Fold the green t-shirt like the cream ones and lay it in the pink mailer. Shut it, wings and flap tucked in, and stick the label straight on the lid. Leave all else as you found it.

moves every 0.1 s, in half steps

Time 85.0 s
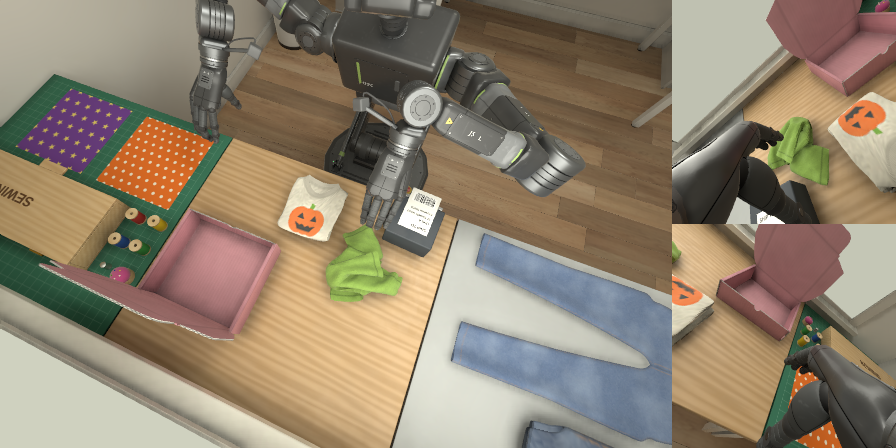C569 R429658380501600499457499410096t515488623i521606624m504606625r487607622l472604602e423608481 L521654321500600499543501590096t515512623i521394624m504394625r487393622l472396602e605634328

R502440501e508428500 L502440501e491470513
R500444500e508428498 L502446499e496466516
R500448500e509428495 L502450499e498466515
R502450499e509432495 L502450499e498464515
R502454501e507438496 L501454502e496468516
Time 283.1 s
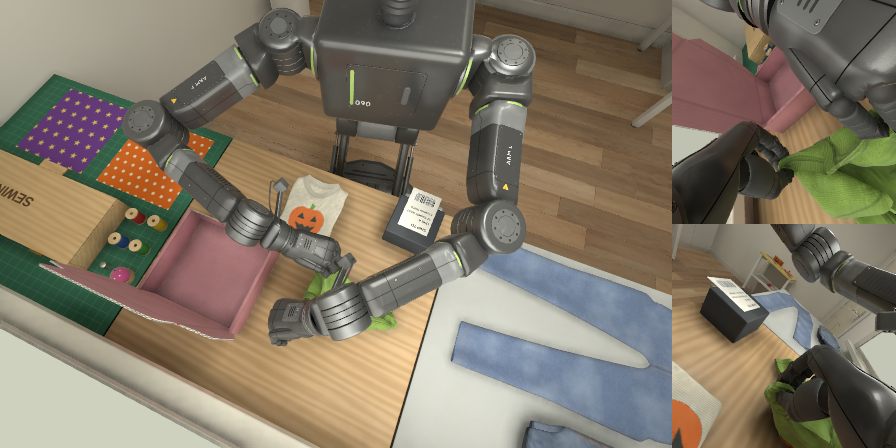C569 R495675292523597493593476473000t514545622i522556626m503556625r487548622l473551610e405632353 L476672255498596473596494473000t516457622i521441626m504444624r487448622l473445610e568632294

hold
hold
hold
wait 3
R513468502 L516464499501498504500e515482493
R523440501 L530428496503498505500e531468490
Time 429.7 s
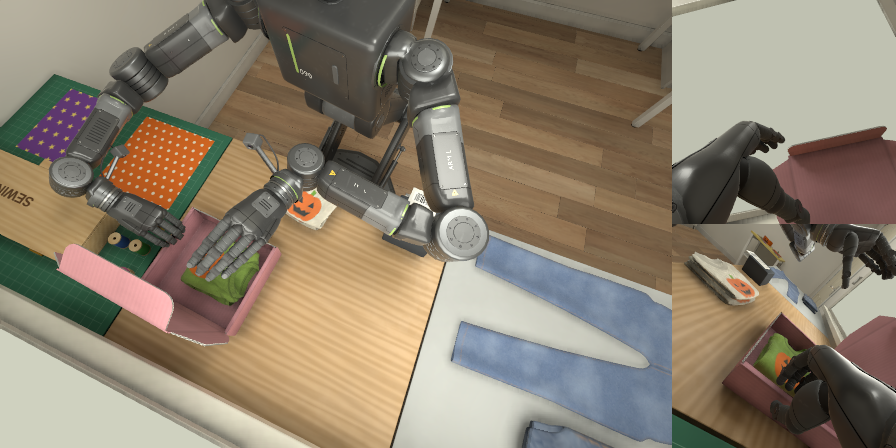C569 R397678314519597486589477461024t515528624i521567625m504568625r487568622l472570609e380640401 L447626283430547445506579561093t515507624i521399626m504399626r487399622l472399604e553634292

R498462504t500491501i500507500m500507500r501508500l500508500 L528498488532504512500
R496462505t500497500i500502500m500501500r501502500l500502500 L528498488533504514500
R497462502t500493500i500505500m500505500r500505500l500506500 L530500487532502515500e539492505
R495464503502502499500t500498500i500501500m500501500r500501500l500501500 L529498486530502513500
R489466505506510491500t500494500i500505500m500505500r500505500l500505500 L521496484528502513500
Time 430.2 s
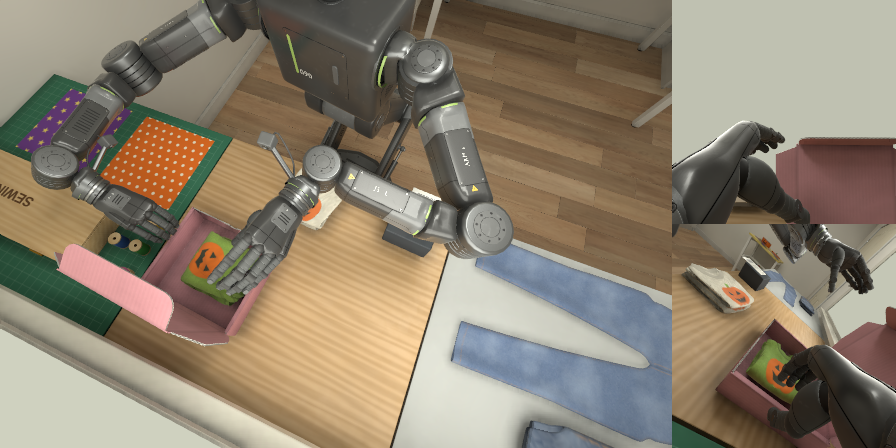C569 R396669314519597487589477460038t515520624i521573626m504573625r488574622l472576609e378636402 L454626280424551461500561580093t515507624i521399626m504399626r487399622l472399604e563633293

R484468508509520482500t500498500i500502500m500502500r500502499l500502500 L511496481527504511500
R478472510512526475500t500495500i500505500m500505500r500505499l500505500 L507498478524502511500
R478474510514528474500t500498500i500502500m500502500r500502500l500502500 L504498478523502509500
R478474510515528476500t500495500i500504500m500504500r500504500l500504500 L506498477523502509500
R481474511515528476500t500498500i500502500m500502500r500502500l500502500 L506498477523502509500
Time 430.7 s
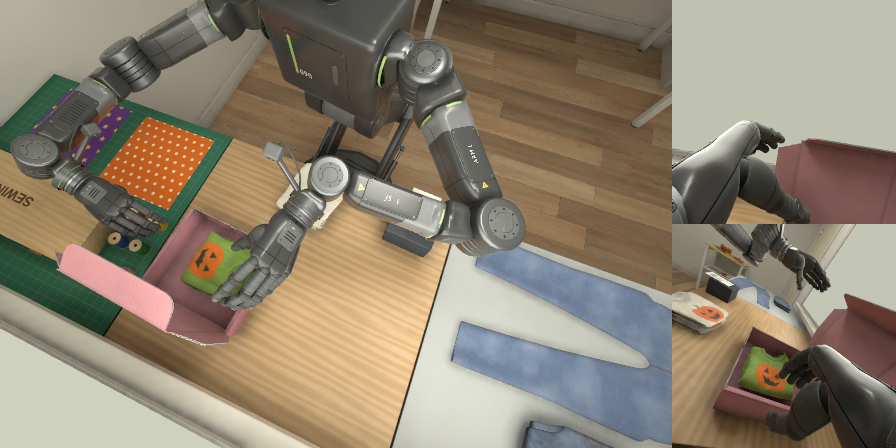C569 R391663316536593492572467439049t515515624i521578626m504579625r488579622l472581610e377635405 L455626275418551473497543590093t515507624i521399626m504399626r487399622l472399604e568632294

R481472511514530474500t500496500i500504500m500504500r500504500l500504500 L507498478523502509500
R479474509514530474500t500498500i500502500m500502500r500502500l500502500 L506498479523502509500
R478474510515528476500t500496500i500504500m500504500r500504500l500504500e493494522 L507498478523502509500
R478474510515526476500t500498500i500502500m500502500r500502500l501501500e493492522 L507498478523502509500
R479472512515528476500t500496500i500504500m500504500r500504500l501503500 L507500478521502510500
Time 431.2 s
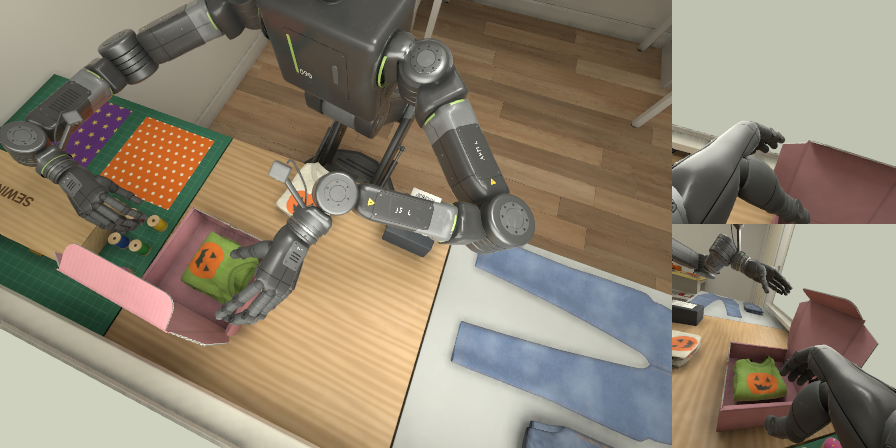C569 R386656318553584492547463420057t515511624i521583626m504583625r487584621l472586610e375635410 L456626269414549484496524597093t515507624i521399626m504399626r487399622l472399604e572631295

R482474512514528474500t500498500i500502500m500502500r500502500l500501500 L507500478522502512500
R482474512512528475500t500496500i500504500m500504500r500504500l500504499 L504498478524502511500
R481474511513528477500i500502500m500502500r500502500l500502500 L504498478523502509500e511488502
R479474512515528476500t500496500i500504500m500504500r500504500 L504498478523502509500
R481474511515528476500r500502500l500501500 L507498478523502509500
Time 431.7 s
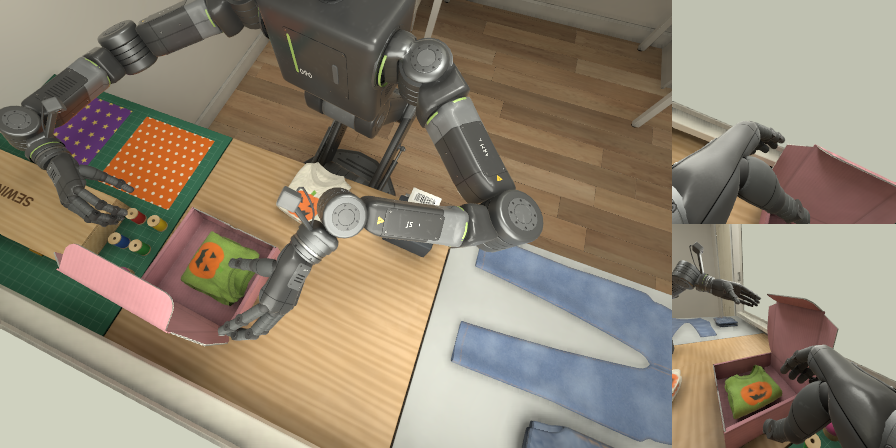C569 R381650321567573487519466408067t515506624i521588626m503588625r487589622l472590609e373634418 L457626264410544495497505600093t515507624i521399626m504399626r487399622l472399604e574630296

R482476512514528474500t500496500i500504500m501504500r500504500l500503499 L507500478523502509500
R482474509514528474500r500502500 L507498478521502510500
R483476499514528474500t500497500i500503500m500503500r500503500l500503499 L506498484518502509500
R487476487515528476500t500497500r500502500l500503499 L503498491514502507500
R490478478515526476500i499502500m500502500r500502500 L501500494512502504500
